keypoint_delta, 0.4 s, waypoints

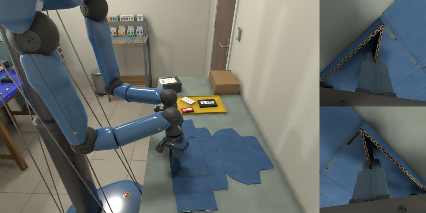R 57 686 629, 13 99 1, -83 10 55, 2. L 50 685 768, 12 99 0, 77 -9 63, 2. Base. Camera 745, -2 55 83, 100 3 0

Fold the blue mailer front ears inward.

R483502509497500507500500492 L484502490498500493500500507 B500500500
